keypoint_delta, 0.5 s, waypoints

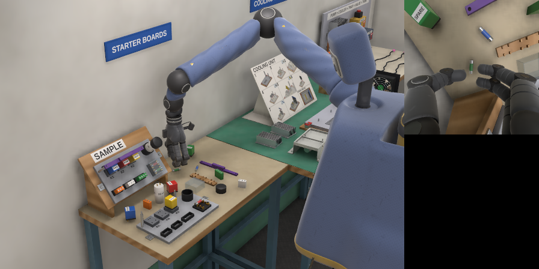R -117 1027 1811, 0 100 0, 44 -1 -90, 20, tips 0 -22 159, 15 20 160, -15 20 160. Camera 1069, -1 45 89, 100 1 0

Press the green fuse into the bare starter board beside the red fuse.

R501509499500500498496501506t500500499i500500500m500500500
